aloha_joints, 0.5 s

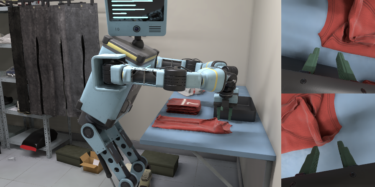R joints 117 20 -96 70 97 -79 -40, 605 -95 911, 1 12 -99, 100 0 1, 42. L joints 109 14 -81 63 86 -87 -40, 619 65 912, 0 -14 -99, -100 -3 0, 39. Torso joints 411. Base. Camera 567 -1427 1361, -29 93 -25, 96 29 0
[1.901, 0.241, -1.412, 1.092, 1.494, -1.518, -0.704, 0.35, 2.039, 0.348, -1.672, 1.230, 1.687, -1.384, -0.698, 0.38, 0.411, 0.000, 0.000, 0.000]

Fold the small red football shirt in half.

[1.895, 0.230, -1.410, 1.067, 1.494, -1.509, -0.744, 0.32, 2.031, 0.343, -1.673, 1.225, 1.677, -1.375, -0.720, 0.35, 0.411, 0.000, 0.000, 0.000]
